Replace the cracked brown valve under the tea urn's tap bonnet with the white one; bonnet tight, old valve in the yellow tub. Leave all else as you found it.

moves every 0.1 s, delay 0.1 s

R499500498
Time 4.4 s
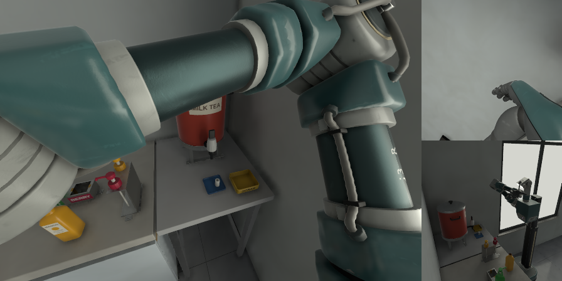C536 R422492284402482495497489599096t515488623i521606624m504606625r487607622l472604602e537500303

R499498498
R499494498e500494500
R499487498e500487501
R499481498e500481501
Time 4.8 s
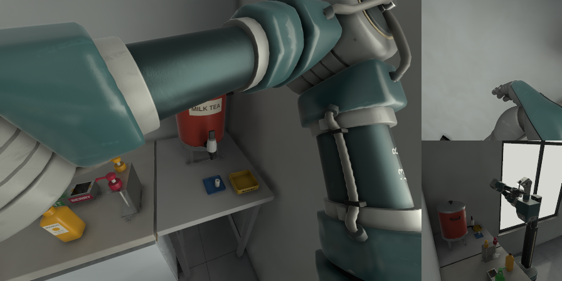C536 R422491284402482495497489599096t515488623i521606624m504606625r487607622l472604602e537500303

R499477498e501479500
R499474498e502478499
R499476498e501479500
R499479498e500480501
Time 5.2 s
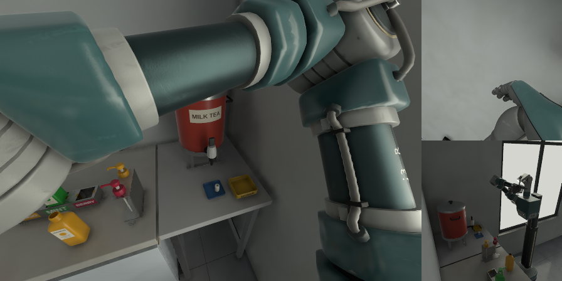C536 R422490283402482495497488599096t515488623i521606624m504606625r487607622l472604602e537500303

R499480498e500481501
R499480498e500481501
R499479498e500480500
R499481498e500480501
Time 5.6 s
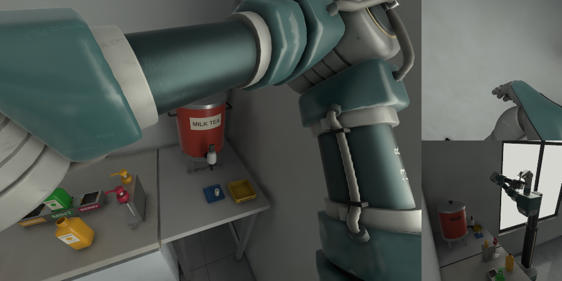C536 R422490283402482495497489599096t515488623i521606624m504606625r487607622l472604602e537500303

R499480498e500480501
R499480499e500480501
R499478499e501479500
R499479498e500480500
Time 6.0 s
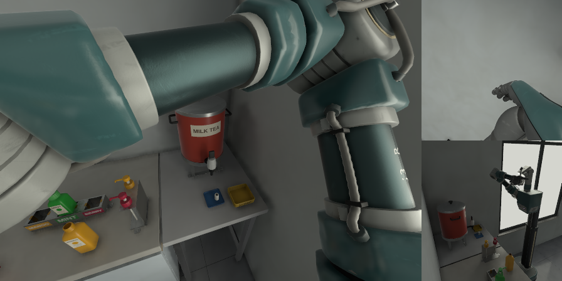C536 R422490284402482495497489599096t515488623i521606624m504606625r487607622l472604602e537500303

R499481498e500481501
R499483498e499481501
R499486498e499482502
R499491498e499489502
